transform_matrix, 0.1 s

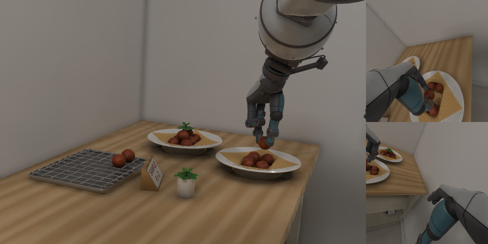R 505 63 141, 0 0 -100, 100 0 0, 119, tips 21 -14 152, 30 130 154, 6 130 155. L 605 414 92, -14 2 -99, -99 9 14, 13, tips 22 -34 153, 24 -81 155, 9 -55 86. Base. Camera -319 1208 384, 84 -50 -22, -50 -86 6
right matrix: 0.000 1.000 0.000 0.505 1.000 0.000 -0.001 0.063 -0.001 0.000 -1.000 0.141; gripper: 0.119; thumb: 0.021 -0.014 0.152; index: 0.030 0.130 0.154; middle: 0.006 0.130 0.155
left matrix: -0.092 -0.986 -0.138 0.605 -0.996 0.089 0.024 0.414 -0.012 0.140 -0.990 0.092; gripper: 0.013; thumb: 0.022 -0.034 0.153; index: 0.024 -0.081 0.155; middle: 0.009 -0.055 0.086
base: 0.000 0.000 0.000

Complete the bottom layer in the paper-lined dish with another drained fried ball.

right matrix: 0.000 1.000 0.000 0.505 1.000 0.000 0.000 0.063 0.000 0.000 -1.000 0.141
left matrix: -0.097 -0.985 -0.141 0.603 -0.995 0.096 0.014 0.408 -0.001 0.142 -0.990 0.085; gripper: 0.000; thumb: 0.022 -0.037 0.153; index: 0.024 -0.078 0.154
